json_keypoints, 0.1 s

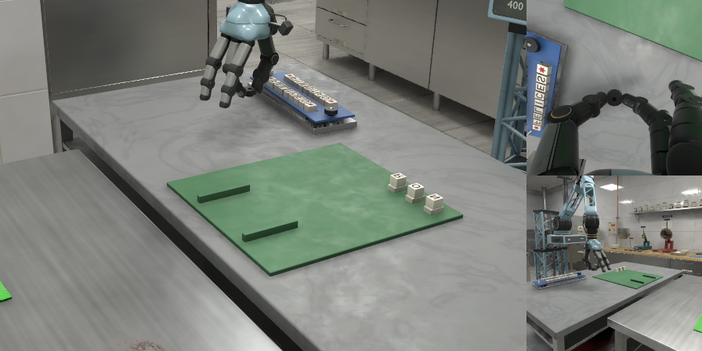R 636 -397 121, 1 0 -100, 100 -3 1, 22, tips 0 -23 175, 30 99 175, 0 22 178, -30 95 176. Camera 1883 733 702, -68 -60 -42, -66 75 2
{"arm": {"points": [634.2, -396.5, 241.4, 614.6, -396.0, 121.2, 656.6, -397.3, 121.7], "thumb": [0.0, -23.3, 175.5], "index": [30.3, 98.9, 174.7], "middle": [0.0, 22.0, 177.6], "ring": [-30.3, 95.1, 176.0]}}

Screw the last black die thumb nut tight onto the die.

{"arm": {"points": [580.9, -431.7, 241.7, 567.4, -432.2, 121.7, 594.2, -430.9, 121.7], "thumb": [0.0, -11.3, 171.4], "index": [30.3, 95.8, 175.8], "middle": [0.0, 3.5, 170.7], "ring": [-30.3, 95.4, 176.0]}}
